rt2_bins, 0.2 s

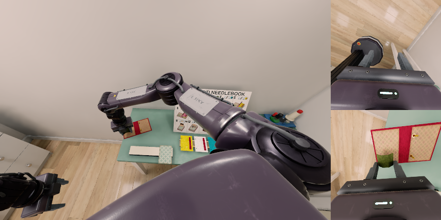R 523 26 846, 0 0 -100, -16 -99 0, 44. L 330 331 919, 0 0 -100, 99 -15 0, 70. Base. Head -29 52. Camera 122 -33 1487, 54 -30 -79, -48 -88 0

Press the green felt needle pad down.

0 128 128 128 128 128 128 154 128 128 128 128 128 128 93 128 128 128 128 128
